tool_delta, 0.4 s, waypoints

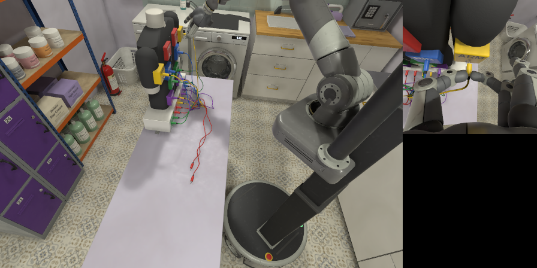R -61 518 1185, -58 79 22, 14 -17 98, 3, tips 0 -16 159, 30 95 176, 0 11 161, -30 95 176. Base. Camera 887, 3 76 64, 100 -3 0

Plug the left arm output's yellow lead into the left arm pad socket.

R503500502500500500497t500519486i500500499m500471478r500501500 B500500500
